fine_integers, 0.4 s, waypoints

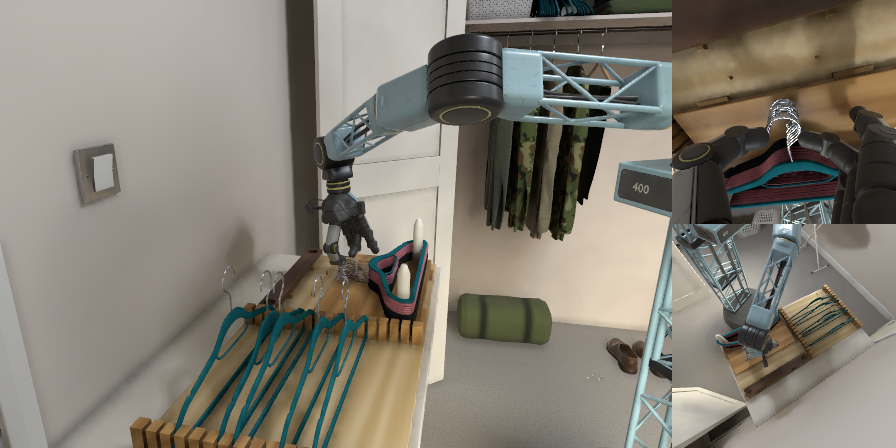R 639 -453 90, -9 9 -99, -70 -72 0, 34, tips 0 -30 158, 30 94 177, 0 28 160, -30 102 174. Base. Camera 948 653 541, -23 -93 -30, -97 25 -1
63882,-45275,8970,-28594,11618,1813,3429,0,-3007,15819,3035,9424,17666,0,2752,15981,-3034,10197,17398,0,0,0

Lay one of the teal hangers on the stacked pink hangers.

63867,-45273,9001,-28587,11612,1804,3432,0,-3107,15819,3034,9415,17673,0,2751,15988,-3034,10155,17479,0,0,0
